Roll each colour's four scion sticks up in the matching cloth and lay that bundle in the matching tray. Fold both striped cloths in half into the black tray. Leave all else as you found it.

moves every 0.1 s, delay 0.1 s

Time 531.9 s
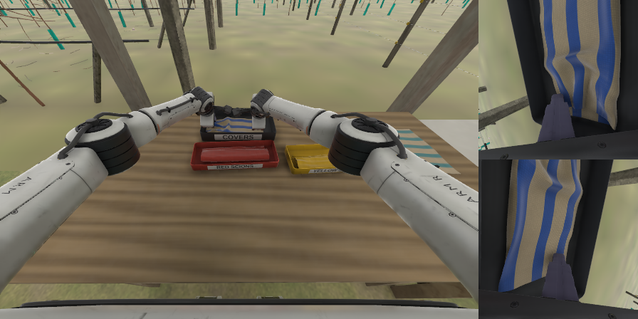C549 R518615408499574567500433574000e554550299 L467614412500574567500567426000e439551298 E500549

R510501500
R506501500
hold
hold
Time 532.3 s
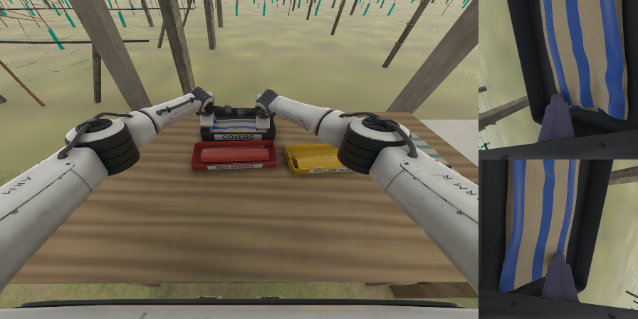C549 R521615408499574567500433574000e557550299 L467614412500574567500567426000e439551298 E500549

hold
R500498500 L500497500
R500493499499500500500 L500494499499500500500
R500488499 L501490498
R499484498498500500510 L502487496498500500510
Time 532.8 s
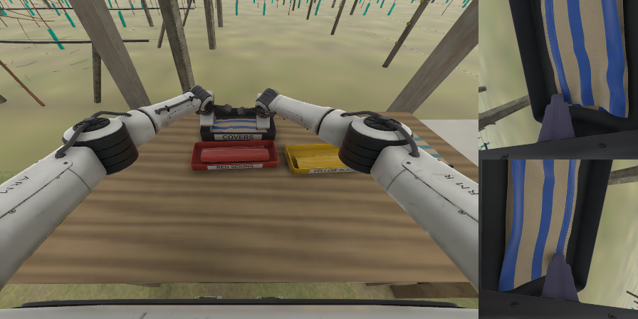C549 R521613408500575566500434575000e558548299 L467612411499575566500566425000e438549298 E500549

R498482493496500500507 L502483493496500500507e496486503
R498479489494500500510 L503479489494500500510e494482502
R500473483492500500500 L504474482492500500500
R499470478491500500514 L506470476491500500504
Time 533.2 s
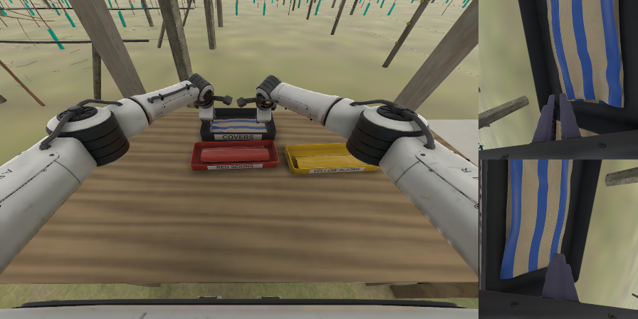C549 R521604404500579561500439579004e561542300 L469604407499579561500561421005e434542299 E500549

R498471474491500500500 L506470472492500500500
R498474471491500500514 L507474469491500500504
R499480469490500500500 L506480468490500500500
R499486468489500500503 L506485466489500500503
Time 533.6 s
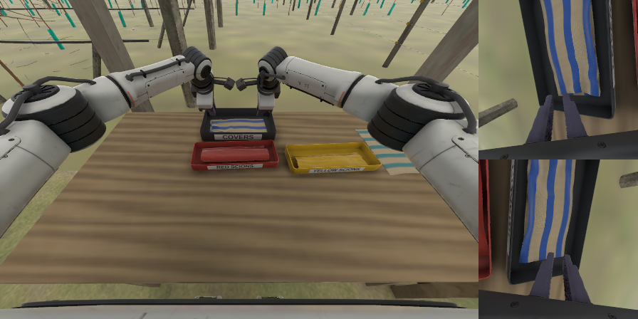C549 R520591391500588548500452588018e567534300 L472591393499587549500549413018e428534299 E500549

R499488466488500500500 L506488463488500500500e494486499
R499489463488500500504 L505489461488500500504e492488498
R499490460488500500500 L506491457487500499500e490491497
R499493457488500500503 L506493454487500499503e489493497
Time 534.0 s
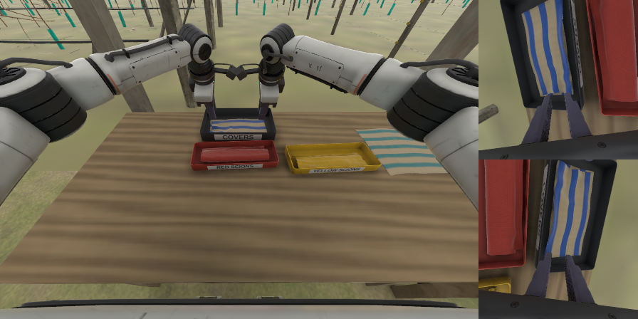C549 R520586374500595533500467595025e572529299 L474586375500595533500533405025e424529298 E500549

R499495455488500500500 L505495451488500500500e489496498
R500497456488500500500 L505496453488499500500e490497497
R500499473492500500500 L503498470492499500500
R500501491
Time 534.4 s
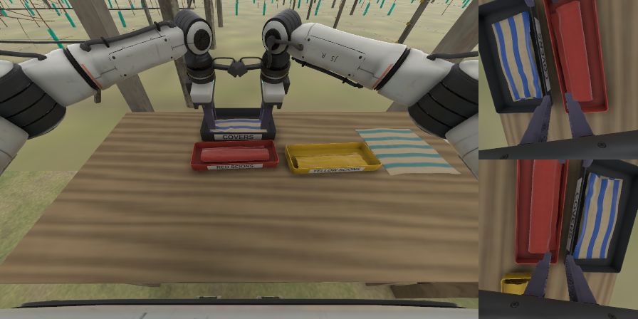C549 R519584358499598519499481598028e577528298 L476584358500598519501519402028e419527297 E500549

R500501499 L501502499
hold
hold
hold
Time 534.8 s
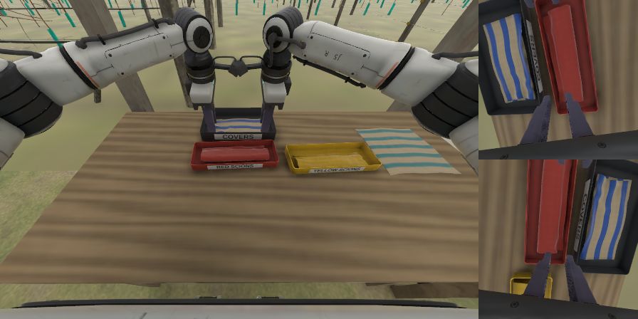C549 R520584357500598518499482598028e577528298 L476584357500598517501518402028e420527297 E500549

R499501500
hold
hold
R500500501
hold
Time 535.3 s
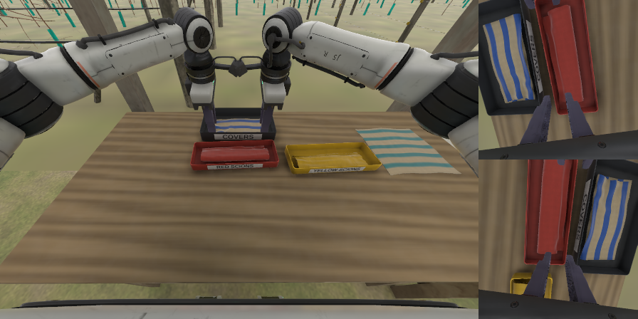C549 R519584358500598518499482598028e577528298 L476584357500598517501517402028e420528297 E500549

hold
B500500499
B499500494
B499500487
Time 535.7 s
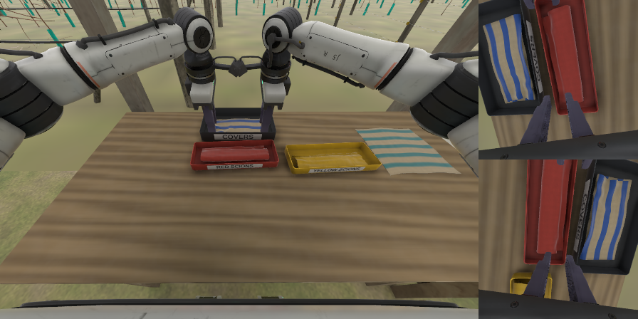C549 R519584358500598517499483598028e577528298 L476584357500598517501517402028e420528297 E500549

B498500480
B498500474
L501500500 B497500468
R501500499 B497500462
